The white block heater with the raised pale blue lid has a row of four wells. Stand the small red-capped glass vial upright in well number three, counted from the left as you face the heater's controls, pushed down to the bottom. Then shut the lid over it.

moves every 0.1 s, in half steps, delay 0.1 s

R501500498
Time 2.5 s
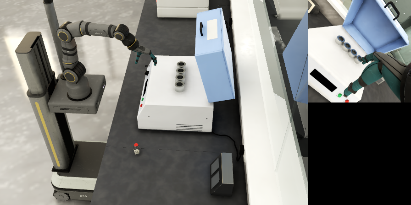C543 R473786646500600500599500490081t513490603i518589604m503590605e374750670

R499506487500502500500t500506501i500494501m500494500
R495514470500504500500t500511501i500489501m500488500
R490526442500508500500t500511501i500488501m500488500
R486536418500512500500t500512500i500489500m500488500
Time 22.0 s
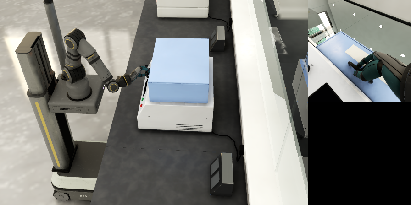C543 R475815661582547533544412517000t513535603i518549605m503538602e385753657

R474482487499494502500t499483500i500515499m499517502
R461464482496492507500t499475500i499521499m499527502
R454440480492492516500t500475500i499519500m501524500
R453420482489494526500t500480500i500516500m501521500
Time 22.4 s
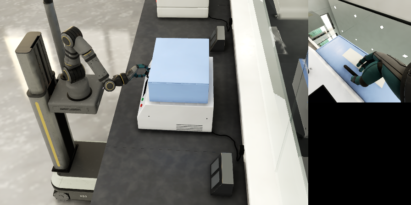C543 R470810659579549535545413520036t512515604i518567605m502561605e381752661

R455408484486498531500t500484501i500515501m501517500e427500621
R460404487485500533500t500486500i500512500m500517500
R461406490485500533500t500489499m500513500
R467416491489500528500i500504499
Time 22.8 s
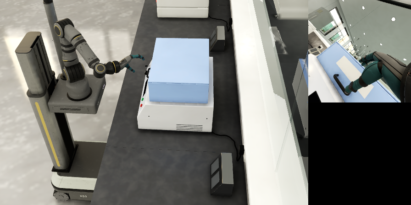C543 R461794656567568531561426528079t512494604i518586605m503584606e367751682

R473434491493500519500
R485458494495500511500
hold
R501494498
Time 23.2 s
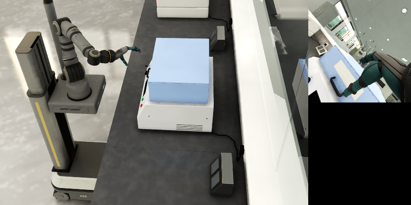C543 R456783655558577527570436532081t513489603i518588605m503589605e363753691

hold
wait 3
R502502499
hold
hold
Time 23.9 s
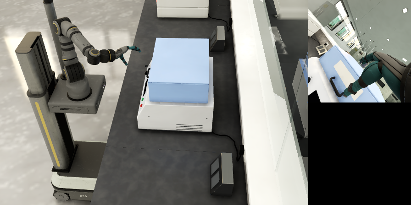C543 R456782655558577527570436532081t513489603i518588605m503589605e363753691

R502500499
hold
hold
hold
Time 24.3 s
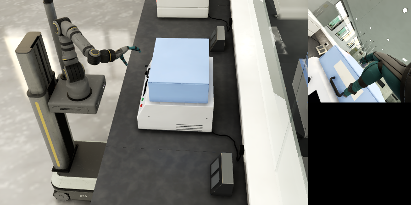C543 R456783655558577527570436532081t513489603i518588605m503589605e363753691

hold
hold
hold
hold
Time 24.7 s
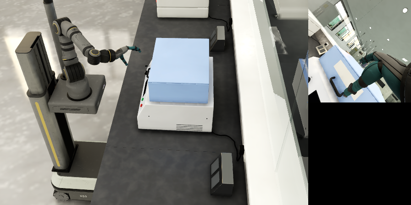C543 R456783655558577527570436532081t513489603i518588605m503589605e363753691

done
